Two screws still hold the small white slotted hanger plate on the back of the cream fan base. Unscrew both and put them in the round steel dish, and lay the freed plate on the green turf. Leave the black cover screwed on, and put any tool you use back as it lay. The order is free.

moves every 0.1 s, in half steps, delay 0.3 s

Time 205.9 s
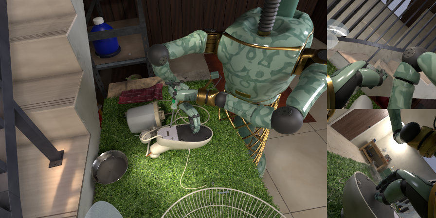C545 R519661378506586450542452423006t512531603i518550605m504550605e489586401 L494611394427491568568506573000t530443588i515469553m505469550e570605339

L494508485513454499500
L500504494
Rt501475503 L501504504500510500500
L504506511496530500500
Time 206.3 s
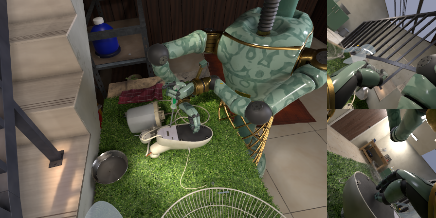C545 R518661379506586449542452423006t512531604i518550605m504550605e489586401 L490611388403487520521496598000t530443588i515469553m505469550e562615356

Rt500474503 L512506515494550500500e523472438
L517508521489566500500e533456423
L521506522487574501500e533438430
R498512501 L523506515489576500500
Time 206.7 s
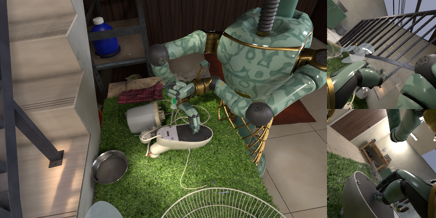C545 R518661379507586449542451423006t513532604i518550605m504550605e489586401 L491611391409487540541499591000t530443588i515469553m504469551e565612349

R498512501t499473502 L522506513489570498500
L520506514489560498500
L519504510491554499500
L517506506491546499500e523520487
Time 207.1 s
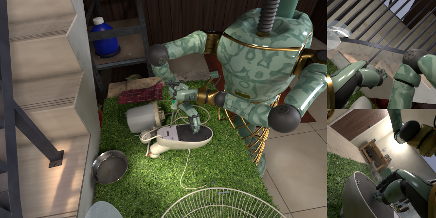C545 R518660378507586450541452423006t513531604i518550605m504550605e489586401 L497612395444493582582507557000t530443588i515469553m504469551e573601335

L515508501491538499500e502480495
L511506502493536498500e479442508
Rt499475503 L513506506493540498500
Rt499476503 L520506503492554501500
